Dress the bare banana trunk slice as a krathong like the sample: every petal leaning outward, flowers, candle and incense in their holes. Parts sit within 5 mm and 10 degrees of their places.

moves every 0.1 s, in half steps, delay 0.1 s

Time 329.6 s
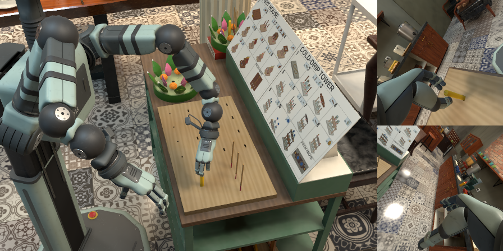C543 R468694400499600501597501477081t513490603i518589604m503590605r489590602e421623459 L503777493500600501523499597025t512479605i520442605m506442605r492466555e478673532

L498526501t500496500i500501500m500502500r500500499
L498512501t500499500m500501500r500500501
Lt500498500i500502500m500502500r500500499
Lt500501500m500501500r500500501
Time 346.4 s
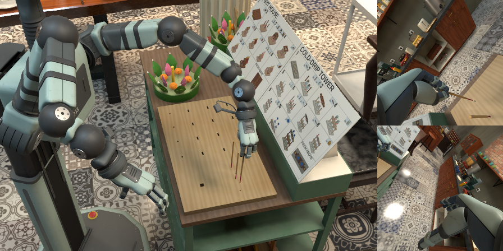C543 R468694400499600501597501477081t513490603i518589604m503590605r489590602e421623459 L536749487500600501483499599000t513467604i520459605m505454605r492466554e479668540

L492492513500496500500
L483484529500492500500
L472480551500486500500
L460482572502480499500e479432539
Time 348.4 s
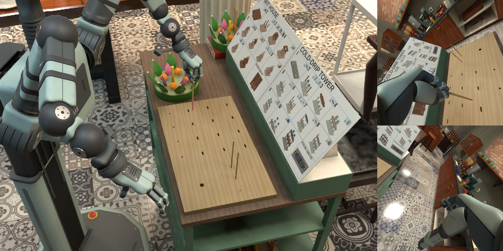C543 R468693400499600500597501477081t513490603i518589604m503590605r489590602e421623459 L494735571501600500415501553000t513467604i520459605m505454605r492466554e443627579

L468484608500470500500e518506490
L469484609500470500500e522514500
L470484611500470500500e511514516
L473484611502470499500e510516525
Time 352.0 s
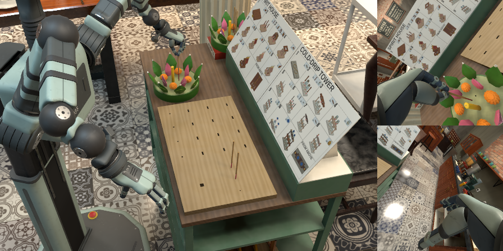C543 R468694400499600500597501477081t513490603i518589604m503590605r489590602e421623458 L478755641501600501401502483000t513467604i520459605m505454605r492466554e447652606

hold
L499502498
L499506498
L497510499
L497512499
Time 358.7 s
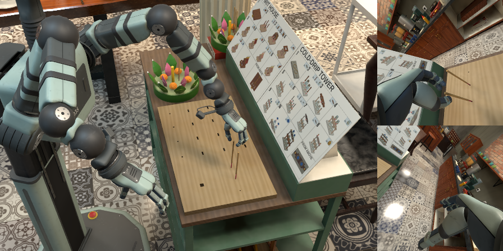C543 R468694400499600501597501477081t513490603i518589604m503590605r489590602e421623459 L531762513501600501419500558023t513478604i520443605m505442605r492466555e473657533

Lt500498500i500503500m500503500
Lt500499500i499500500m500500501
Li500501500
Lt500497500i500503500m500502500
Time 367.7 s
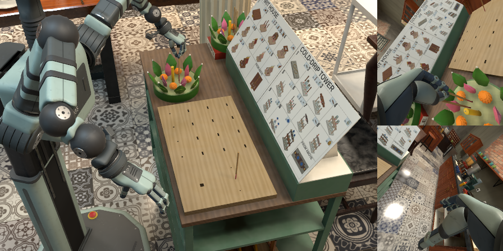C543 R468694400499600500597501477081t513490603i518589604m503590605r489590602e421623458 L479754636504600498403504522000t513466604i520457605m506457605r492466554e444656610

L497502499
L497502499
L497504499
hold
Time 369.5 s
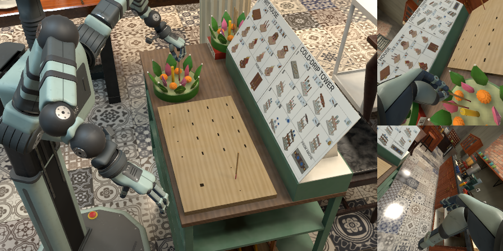C543 R468693400499600500597501477081t513490603i518589604m503590605r489590602e421623458 L479759636505600498403506522000t513466604i520457605m506457605r492466554e444659612

Lt499503500i500497500m500496500
Lt499508500i500490501m500490500r500500501
Lt499512500i501488500m500488500
Lt500510500i499489499m500487500
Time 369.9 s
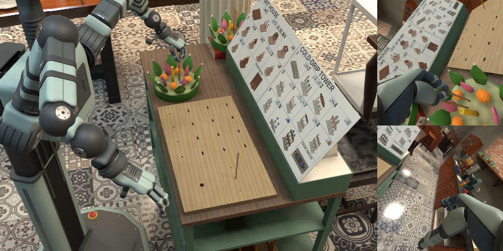C543 R468693400499600500597501477081t513490603i518589604m503590605r489590602e421623458 L479760636505600498403506522006t512471604i521452606m505452605r492466555e444660612

Li499490499m500489500
Li499495500m500495500
hold
Li500501500m500501500
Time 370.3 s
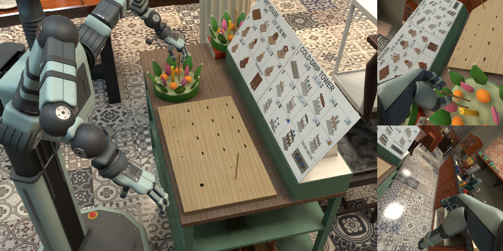C543 R468693400499600500597501477081t513490603i518589604m503590605r489590602e421623458 L479760636505600498403505522025t513478604i520441605m505441605r492466555e444660612

L505496497i500501500
L509494496
L505478497
L499458496
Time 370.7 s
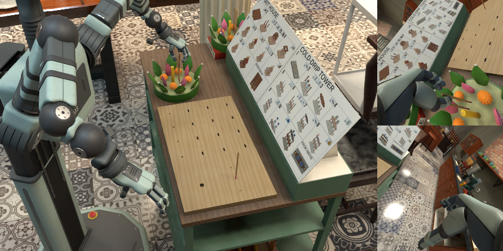C543 R468693400499600500597501477081t513490603i518589604m503590605r489590602e421623458 L481759636505600498403505522024t513479604i520442605m505442605r492466555e444659611

L499434491
L501420480500502500500
L508422455500506500500
L520434430500508500500
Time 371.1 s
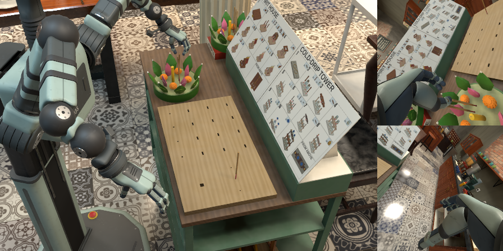C543 R468693400499600500597501477081t513490603i518589604m503590605r489590602e421623458 L481745633505600498403505523024t513479604i520442605m505442605r492466555e446648603

L531458411501508502500
L537480402501508502500
L537498399499508503500
L535508400498508501500
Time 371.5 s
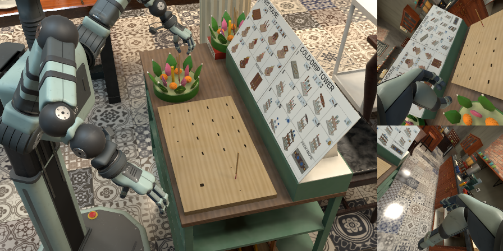C543 R468694400499600500597501477081t513490603i518589604m503590605r489590602e421623459 L488738615504600499404505529024t513479604i520442605m505442605r492466555e452639589

L535512400500508500500
L535512400500508500500
L536510397500508500500
L536510397500508500500
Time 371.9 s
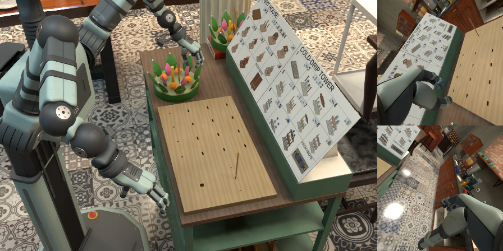C543 R468693400499600500597501477081t513490603i518589604m503590605r489590602e421623459 L497741594504600498406504534024t513479604i520442605m505442605r492466555e459638577

L537512399501508502500
L535512400501508502500
L535510400500510500500
L535510400500508500500
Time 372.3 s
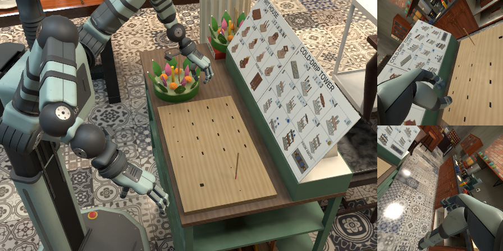C543 R468694400499600500597501477081t513490603i518589604m503590605r489590602e421623459 L505744573502600499408503540024t513479604i520442605m505442605r492466555e464638562

L538510401500508500500
L537512399500508500500
L537512399500508500500
L538512401500508500500
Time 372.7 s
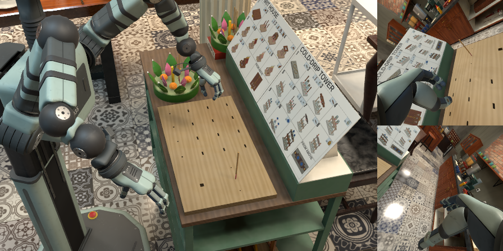C543 R468694400499600500597501477081t513490603i518589604m503590605r489590602e421623459 L513746552502600499411502545024t513479604i520442605m505442605r492466555e466641547

L537512402501508502500
L535510400500508500500
L535510400502508499500
L537512402502508499500
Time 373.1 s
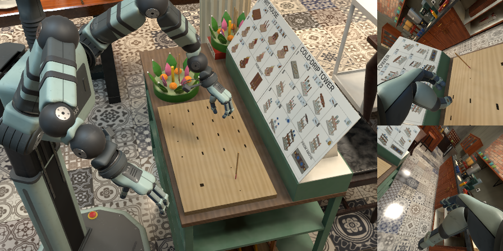C543 R468694400499600500597501477081t513490603i518589604m503590605r489590602e421623459 L522749531501600499414501550024t513479604i520442605m505442605r492466555e466645533

L537514402500508500500
L536512404500508500500e509532474
L533512414500508500500
L526512426500506500500e514532488
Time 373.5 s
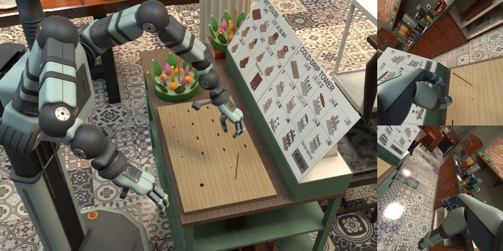C543 R468694400499600501597501477081t513490603i518589604m503590605r489590602e421623459 L530752510501600500417501555024t513479604i520442605m505442605r492466555e467651526

L518514446500504500500e515526497
L512512468500502500500e514522503
L505508487
hold
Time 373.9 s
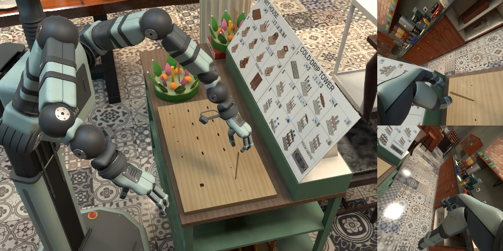C543 R468694400499600501597501477081t513490603i518589604m503590605r489590602e421623459 L534755499500600500418500558024t513479604i520442605m505442605r492466555e469655525

hold
hold
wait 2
L499498506
hold
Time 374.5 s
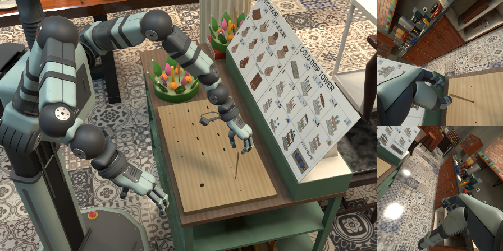C543 R468694400499600501597501477081t513490603i518589604m503590605r489590602e421623459 L534755499500600500418500558024t513479604i520442605m505442605r492466555e469655525

hold
hold
L500514500
L501530497t500499500
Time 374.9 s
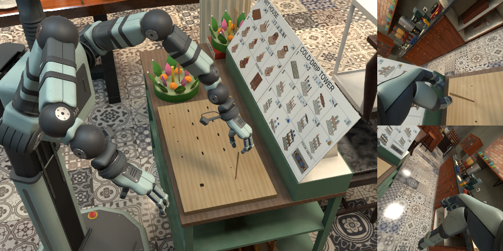C543 R468694400499600501597501477081t513490603i518589604m503590605r489590602e421623459 L534755500501600500418500558024t513479604i520442605m505442605r492466555e470655525

L499536498i500501500m500501500
L498530501i500499500m500500501
L498518501i500500501
Lt500498500i500503500m500503500
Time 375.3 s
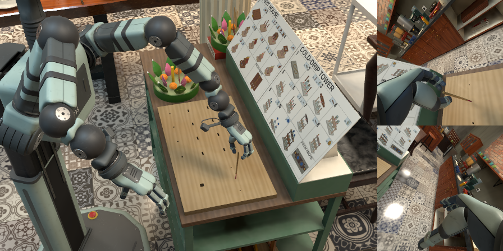C543 R468694400499600501597501477081t513490603i518589604m503590605r489590602e421623459 L535763499500600500418500558024t513478604i520442605m505442605r492466555e472661525

Lt500499500i500501500m500501500
Li500502500m500502500
Lt500497500i500504500m500504500
Li500505500m500505500
Lt500496500i500506500m500506500
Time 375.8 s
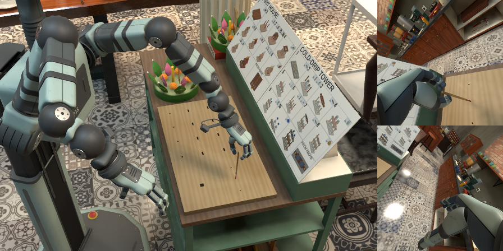C543 R468694400499600501597501477081t513490603i518589604m503590605r489590602e421623459 L535763499501600500418500558018t513476604i520445605m505445605r492466555e472661525

Lt500497500i500505500m500505500
Lt500497500i500505500m500505500
Lt500497500i500506500m500506500
Lt500496500i500506500m500506500
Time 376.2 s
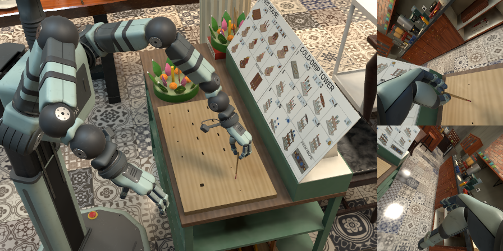C543 R468694400499600501597501477081t513490603i518589604m503590605r489590602e421623459 L535763499500600500418500558009t513473604i520451606m505451606r492466555e472661525

Li500506500m500506500
Lt500496500
L497498502t499496500
L493498507t499500500m500501499
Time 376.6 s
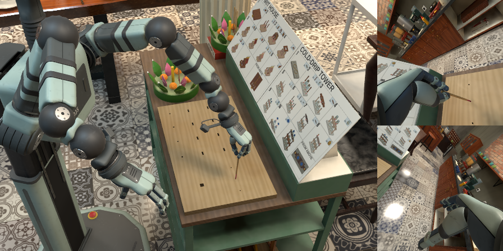C543 R468694400499600501597501477081t513490603i518589604m503590605r489590602e421623459 L535763499500600500418500558000t513469604i520457606m506457606r492466555e472661525

L490496510r500500499
L491490508
L495484503t500498499i500503499m500503499
L498474501i500502500m500501500
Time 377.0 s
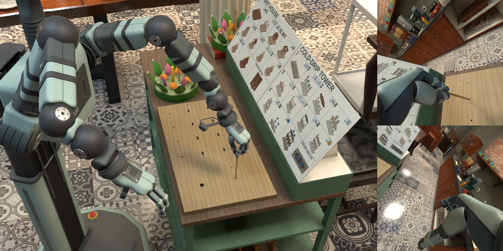C543 R468694400499600501597501477081t513490603i518589604m503590605r489590602e421623459 L533762501500600500418500558000t512469605i520458606m506458605r492466554e471659525

L498468501m500502500
L498460501i499501500
L498456501t500498500
L497458499
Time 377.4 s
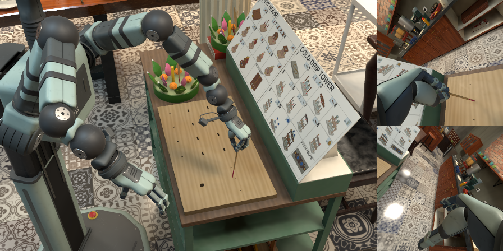C543 R468694400499600501597501477081t513490603i518589604m503590605r489590602e421623459 L533755501501600500418500558000t513469604i520460605m506459605r492466554e469653526

L496466501
L498480501
L498492501
hold
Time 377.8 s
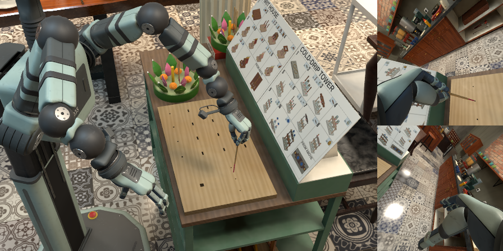C543 R468694400499600501597501477081t513490603i518589604m503590605r489590602e421623459 L533749501501600500418500558000t513469605i520459605m506459605r492466554e467650526

hold
L496490512
L494480526500498500500
L492476552500496500500
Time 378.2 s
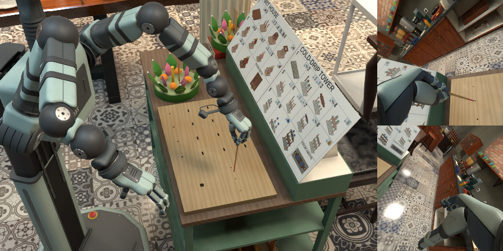C543 R468694400499600501597501477081t513490603i518589604m503590605r489590602e421623459 L533748502501600500418500557000t513468605i520459605m506459605r492466554e466648527

L494476575500496500500
L497476594499494498500
L502476605499494498500
L503476610500494500500
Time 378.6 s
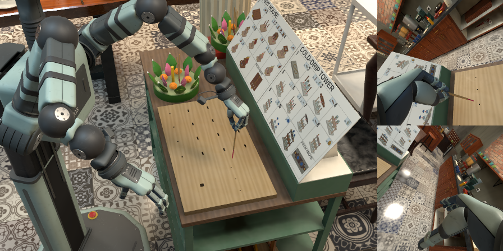C543 R468694400499600501597501477081t513490603i518589604m503590605r489590602e421623459 L532743515501600500416501555000t513468605i520459605m506459605r492466554e466644534

L503476610502494499500
L503476610502494499500
L502476608500494500500
L500474609500494500500
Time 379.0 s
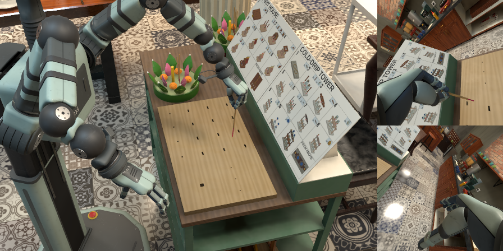C543 R468694400499600501597501477081t513490603i518589604m503590605r489590602e421623459 L533738541501600501414501551000t513468605i520459605m506459605r492466554e466640551

L497474609500494500500
L493476609502492499500
L489474607502492499500
L484474606502494499500
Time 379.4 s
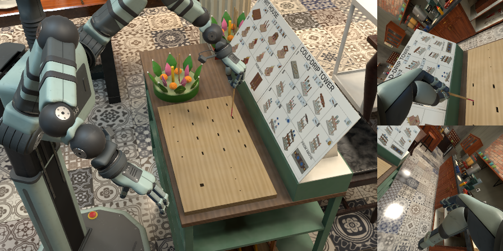C543 R468694400499600500597501477081t513490603i518589604m503590605r489590602e421623459 L533734562502600501412501547000t513468605i520459605m506459605r492466554e464639561

L478474605500494500500
L472474604500494500500
L469472602502492499500
L462472599502492499500
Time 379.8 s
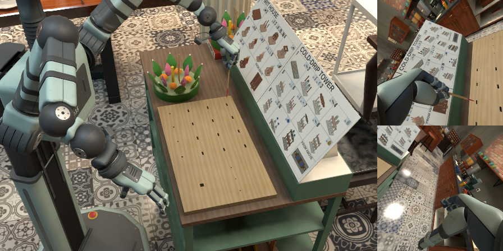C543 R468693400499600500597501477081t513490603i518589604m503590605r489590602e421623459 L528728587502600501409501542000t513468605i520459605m506459605r492466554e458637576

L456472598500492500500e474498547
L450474596499494498500e471500547
L444474592501494497500
L441474590502494499500
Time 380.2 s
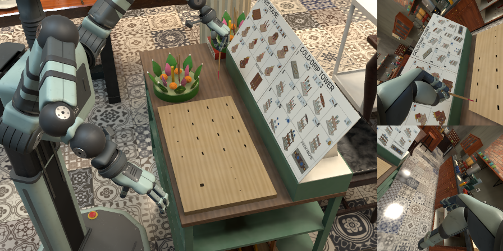C543 R468693400499600500597501477081t513490603i518589604m503590605r489590602e421623459 L520723605503600501407502538000t513468605i520459605m506459605r492466554e453636584

L436474586500494500500
L432474584500492500500e467502537
L430474582500492500500e482508527
L428474579502494499500e487512526
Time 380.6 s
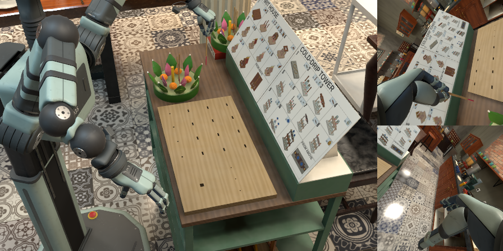C543 R468693400499600500597501477081t513490603i518589604m503590605r489590602e421623458 L505718626503600501405503532000t513468605i520459605m506459605r492466554e444636594

L426480576502494499500e484516533
L425498571500494500500e479522539
L425524564500494500500
L433558544500494500500
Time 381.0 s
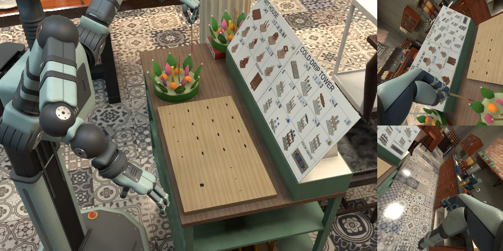C543 R468694400499600501597501477081t513490603i518589604m503590605r489590602e421623458 L490716642503600502404503528000t513468605i520459605m506459605r492466554e440640602

L444584522502494499500e509540528
L455600505503492501500e526548523
L464600498500494500500e522550524
L476594497500496500500
